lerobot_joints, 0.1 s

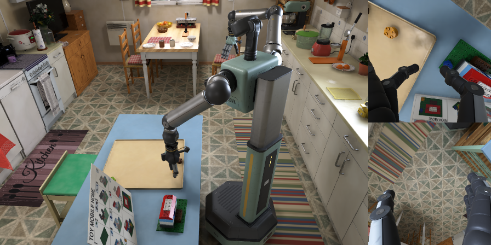R joints -29 138 29 95 -75 40 35, 528 -389 395, 0 0 -100, 0 100 0, 126, tips 0 -75 145, 23 74 147, 0 74 147, -23 74 147. L joints 58 143 -103 127 -49 2 51, 46 584 137, 1 0 -100, -94 35 -1, 37, tips 0 28 145, 23 -102 130, 0 -27 146, -23 -98 133. Torso joints 785. Base. Camera -769 1164 1112, 64 -52 -56, -65 -76 -3
{"right_j1.pos": -29.0, "right_j2.pos": 138.5, "right_j3.pos": 28.9, "right_j4.pos": 94.6, "right_j5.pos": -74.5, "right_j6.pos": 40.0, "right_j7.pos": 34.9, "right_grip.pos": 100, "right_thumb_x.pos": 0.0, "right_thumb_y.pos": -75.3, "right_thumb_z.pos": 145.1, "right_index_x.pos": 23.0, "right_index_y.pos": 73.6, "right_index_z.pos": 146.7, "right_middle_x.pos": 0.0, "right_middle_y.pos": 73.6, "right_middle_z.pos": 146.7, "right_ring_x.pos": -23.0, "right_ring_y.pos": 73.6, "right_ring_z.pos": 146.7, "left_j1.pos": 58.4, "left_j2.pos": 143.3, "left_j3.pos": -102.7, "left_j4.pos": 126.7, "left_j5.pos": -48.8, "left_j6.pos": 2.4, "left_j7.pos": 51.0, "left_grip.pos": 30, "left_thumb_x.pos": 0.0, "left_thumb_y.pos": 28.1, "left_thumb_z.pos": 145.0, "left_index_x.pos": 23.0, "left_index_y.pos": -102.1, "left_index_z.pos": 129.7, "left_middle_x.pos": 0.0, "left_middle_y.pos": -27.0, "left_middle_z.pos": 146.3, "left_ring_x.pos": -23.0, "left_ring_y.pos": -97.8, "left_ring_z.pos": 133.4, "t1.pos": 785.4, "forward.pos": 0.0, "left.pos": 0.0, "turn_left.pos": 0.0}

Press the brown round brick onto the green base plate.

{"right_j1.pos": -29.0, "right_j2.pos": 138.5, "right_j3.pos": 28.9, "right_j4.pos": 94.6, "right_j5.pos": -74.5, "right_j6.pos": 40.0, "right_j7.pos": 34.9, "right_grip.pos": 100, "right_thumb_x.pos": 0.0, "right_thumb_y.pos": -75.3, "right_thumb_z.pos": 145.1, "right_index_x.pos": 23.0, "right_index_y.pos": 73.6, "right_index_z.pos": 146.8, "right_middle_x.pos": 0.0, "right_middle_y.pos": 73.6, "right_middle_z.pos": 146.8, "right_ring_x.pos": -23.0, "right_ring_y.pos": 73.6, "right_ring_z.pos": 146.8, "left_j1.pos": 59.6, "left_j2.pos": 138.5, "left_j3.pos": -100.9, "left_j4.pos": 134.7, "left_j5.pos": -50.5, "left_j6.pos": -4.2, "left_j7.pos": 64.4, "left_grip.pos": 23, "left_thumb_x.pos": 0.0, "left_thumb_y.pos": 25.2, "left_thumb_z.pos": 144.4, "left_index_x.pos": 23.0, "left_index_y.pos": -102.8, "left_index_z.pos": 129.9, "left_middle_x.pos": 0.0, "left_middle_y.pos": -23.1, "left_middle_z.pos": 145.9, "left_ring_x.pos": -23.0, "left_ring_y.pos": -102.1, "left_ring_z.pos": 129.2, "t1.pos": 785.1, "forward.pos": -0.1, "left.pos": -0.1, "turn_left.pos": 0.0}
